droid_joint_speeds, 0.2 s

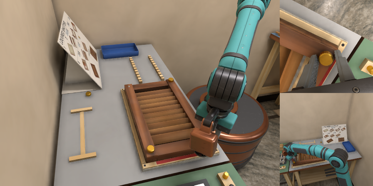R joints -53 13 94 1 76 9, 482 565 71, -4 -3 -100, -70 72 0, 32. Camera 793 966 607, -13 -77 -62, -99 16 2

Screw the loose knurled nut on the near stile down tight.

[0.00, -0.07, 0.08, -0.02, -0.18, -2.01, 0.71]
